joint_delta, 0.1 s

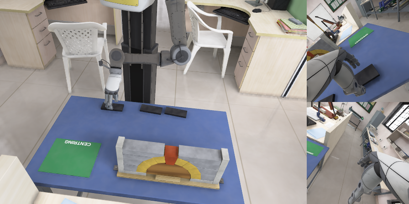R joints 44 106 -33 122 -93 61 -140, 488 -377 495, 0 0 -100, 100 0 0, 104, tips 9 -10 133, 25 112 135, 7 113 135, -11 113 131. L joints 3 21 -60 108 -23 -85 81, 425 100 42, 0 0 -100, -95 -30 0, 69, tips 12 -9 134, 26 -93 136, 7 -94 136, -11 -44 71. Torso joints 906. Base. Camera 1141 606 799, -70 -27 -66, -39 92 4

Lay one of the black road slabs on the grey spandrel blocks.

L499500500494499506503494t501496500i500502500m500505500r500500500 B500500500
